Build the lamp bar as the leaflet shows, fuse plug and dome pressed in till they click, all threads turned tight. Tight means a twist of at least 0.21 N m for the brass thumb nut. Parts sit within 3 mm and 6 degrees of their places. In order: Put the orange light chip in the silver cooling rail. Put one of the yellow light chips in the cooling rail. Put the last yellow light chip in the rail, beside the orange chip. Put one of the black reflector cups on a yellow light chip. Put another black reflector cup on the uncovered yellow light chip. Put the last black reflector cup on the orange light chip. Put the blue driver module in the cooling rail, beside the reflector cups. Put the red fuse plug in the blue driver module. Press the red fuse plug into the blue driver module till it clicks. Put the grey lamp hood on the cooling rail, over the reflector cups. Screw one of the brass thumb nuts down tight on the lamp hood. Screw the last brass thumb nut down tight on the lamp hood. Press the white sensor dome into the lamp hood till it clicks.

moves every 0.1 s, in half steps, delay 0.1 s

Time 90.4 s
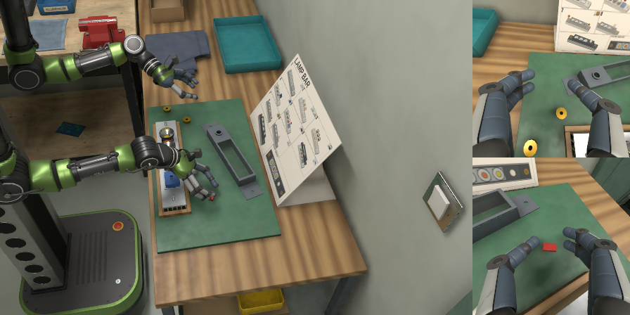C548 R485751443573561469479476405037t500473646i512526647m488526646e361703412 L466732537581557509511500401051t500535645i512467646m488466647e338702519

R498514497500494500500
R498526497500492500500
R498532497
R498528497
R499518498
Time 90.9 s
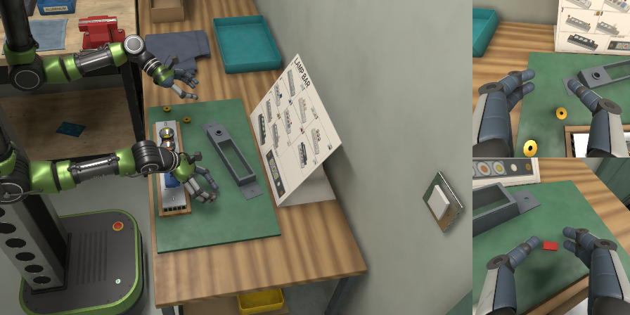C548 R485756442574561471482476404037t500473646i512526647m488526646e361703412 L466733537581557509511500401051t500535645i512467646m488466647e338702519

hold
hold
R497500500
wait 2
Rt500508500i500505500m500490501
Rt500516499m500490500
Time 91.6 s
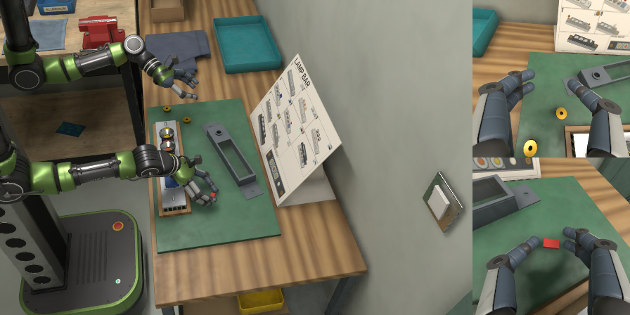C548 R485757442574561471483476404035t500474646i512527647m488525647e361703412 L466733537581557509511500401051t500535645i512467646m488466647e338702519

Rt500512499
Rt500503500
Rm500492499
Rt500498499m500488498
Rt500498498m500485496
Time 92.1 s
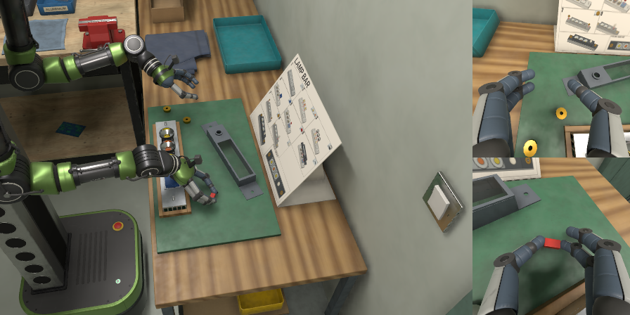C548 R485757442574561471482476404027t500480646i512531647m488518648e361703412 L466733537581557509511500401051t500535645i512467646m488466647e338702519

Rm500484495
Rt500503498m500486495
Rt500507498m500490495
hold
hold
